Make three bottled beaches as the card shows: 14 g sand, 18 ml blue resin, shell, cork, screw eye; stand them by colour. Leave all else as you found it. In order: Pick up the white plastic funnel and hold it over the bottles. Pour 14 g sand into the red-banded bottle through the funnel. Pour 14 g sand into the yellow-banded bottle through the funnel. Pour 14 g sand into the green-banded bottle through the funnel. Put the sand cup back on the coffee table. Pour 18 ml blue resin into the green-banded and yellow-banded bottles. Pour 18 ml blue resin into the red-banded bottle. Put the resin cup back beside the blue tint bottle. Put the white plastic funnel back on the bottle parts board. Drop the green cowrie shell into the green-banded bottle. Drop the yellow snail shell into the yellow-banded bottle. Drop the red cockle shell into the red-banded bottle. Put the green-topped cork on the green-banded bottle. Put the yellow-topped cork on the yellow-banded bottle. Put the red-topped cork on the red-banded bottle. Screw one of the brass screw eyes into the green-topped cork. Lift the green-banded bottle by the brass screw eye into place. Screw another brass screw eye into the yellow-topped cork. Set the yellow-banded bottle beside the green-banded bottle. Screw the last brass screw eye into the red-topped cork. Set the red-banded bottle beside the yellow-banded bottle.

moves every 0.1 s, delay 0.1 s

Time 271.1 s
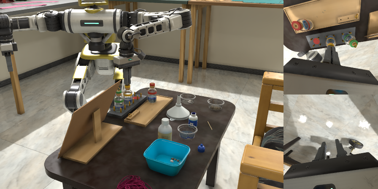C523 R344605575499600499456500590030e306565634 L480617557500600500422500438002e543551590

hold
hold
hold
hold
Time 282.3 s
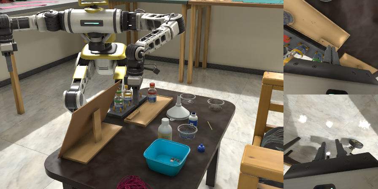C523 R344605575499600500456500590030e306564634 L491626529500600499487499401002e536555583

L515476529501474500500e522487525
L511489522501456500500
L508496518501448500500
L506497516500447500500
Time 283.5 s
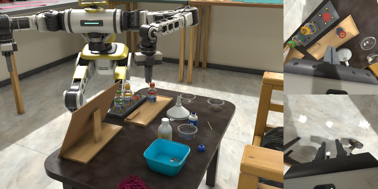C523 R344605575499600500456500590030e306565634 L504613554500600500595500530002e554551606

L506498514500447500500
L506498514500447500500
L506498515500447500500e507502515
L506499514500450500500e506502514
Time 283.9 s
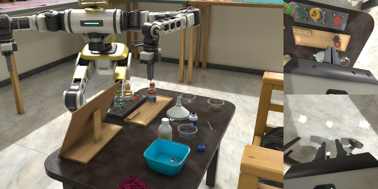C523 R344605575499600499456500590030e306565634 L507612561500600500543500590002e558553612

L504499510500462500500e505503511
L503499507501475500500e503502507
L501499503500487500500
L500500501500496500500
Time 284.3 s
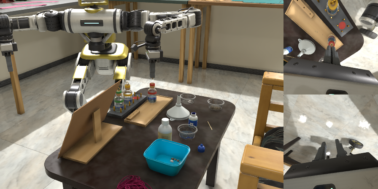C523 R344605575499600500456500590030e306564634 L509612565500600500486500599002e560554616

hold
hold
L500500500500500500500
hold
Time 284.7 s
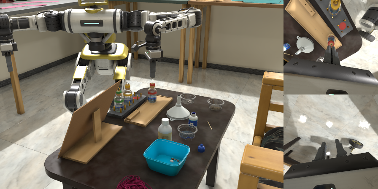C523 R344605575499600499456500590030e306565634 L509612566500600500482500598002e560554617

hold
hold
hold
hold
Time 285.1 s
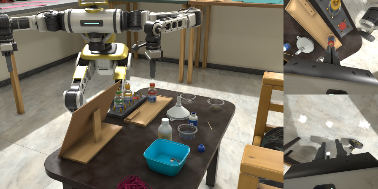C523 R344605575499600499456500590030e306565634 L509612566500600500482500598002e560554617

hold
hold
hold
L500500500500499500500
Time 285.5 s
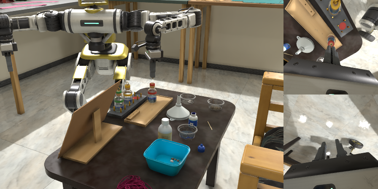C523 R344605575499600500456500590030e306565634 L509612566500600500482500598002e560554617

L500502500500494500500
L499505500500488500500
L499509501500482500500
L499511501500480500500
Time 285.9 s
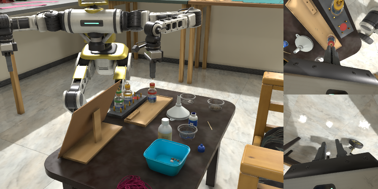C523 R344605575499600499456500590030e306565634 L509613566500600500473500596002e560554617

L500511500500486500500
L500509500
L500506500
L500504500499504500500
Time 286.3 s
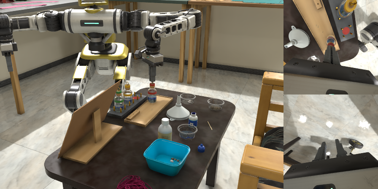C523 R344605575499600500456500590030e306565634 L508617566500600500454500589002e560555616

L500504500500525500500
L500504500500548500500
L500504500500557500500e499499499
L501504500500559500500e501498502
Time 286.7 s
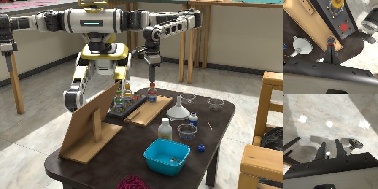C523 R344605575499600499456500590030e306564634 L508618566500600500489500599002e560556616

L501504500500560500500
L500505500501560500500
L500505500501560500500
L501505501500559500500
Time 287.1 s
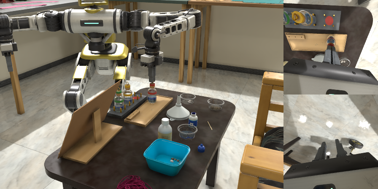C523 R344605575499600499456500590030e306565634 L508618566500600500571500570002e560555616

L501505501500559500500e500499501
L500505500500560500500
L500504500501560500500
L501505500501560500500
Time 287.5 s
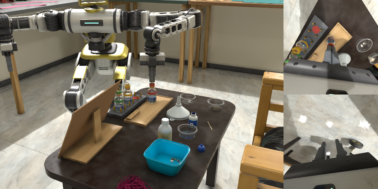C523 R344605575499600499456500590030e306564634 L508618566500600499599500488002e560555616

L500505500500560500500
L500505500500559500500e500499500
L500505500500559499500e499498498
L500505500500560500500e499499499
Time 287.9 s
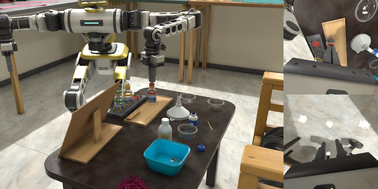C523 R344605575499600499456500590030e306564634 L508618566500600500553500415002e560556616

L500505501500560500500
L500505501500560500500
L500505501500560500500
L500505500501560500500
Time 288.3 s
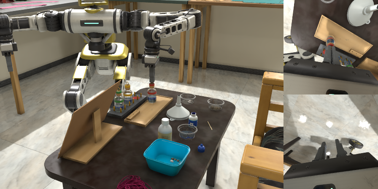C523 R344605575499600499456500590030e306565634 L508618566500600499466499406002e560556616

L500505501501559500500
L500504501500559500500e500497501
L500504501500560500500
L500504501500560500500
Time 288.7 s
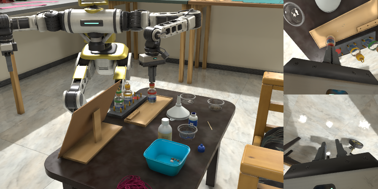C523 R344605575499600499456500590030e306565634 L508618566500600500405500468002e560555616

L500504501500560500500
L500504501500556500500
L500502501500535500500
L501500501
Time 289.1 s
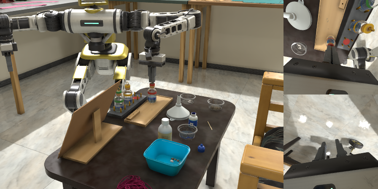C523 R344605575499600499456500590030e306565634 L508618566500600500415500552002e560556616

hold
L500500500500501500500
hold
hold
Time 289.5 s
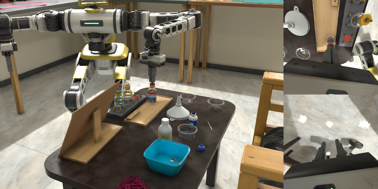C523 R344605575499600500456500590030e306565634 L508618566500600500421500561002e560556616

hold
L500500500500500500521
hold
hold
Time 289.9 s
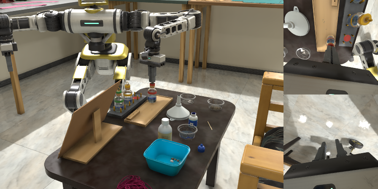C523 R344605575499600499456500590030e306565634 L508618566500600500421500561002e560556616

hold
hold
hold
L500500500500497500500
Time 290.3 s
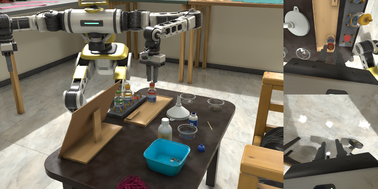C523 R344605575499600499456500590030e306565634 L508618566500600500421500561023e560556616

L500500500500477500500
L500500500500455500500e499497499
L500501500500444500500
L500500499500441500500
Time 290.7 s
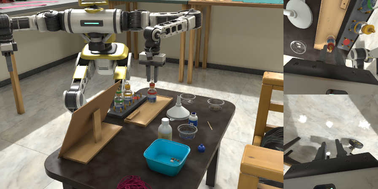C523 R344605575499600499456500590030e306564634 L508618566500600500405500530023e560556616

L500500500500441500500
L500500500500441500500
L500500500500441500500e500499500
L500500500500441500500
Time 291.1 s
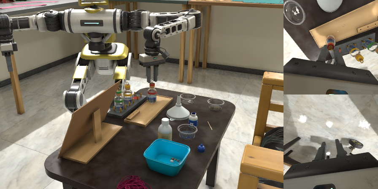C523 R344605575499600500456500590030e306564634 L508618566500600500417500444023e560556616

L500500500500442500500
L500501500500442500500e500499500
L500500500500441500500
L500500500500441500500
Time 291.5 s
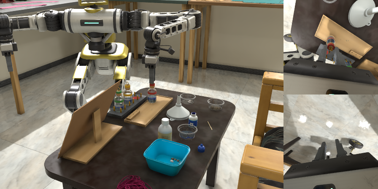C523 R344605575499600500456500590030e306564634 L508618566500600500492500400023e560556616

L500500500500441500500
L500500500500441500500e500496501
L500500500500441500500
L500499500500442500500
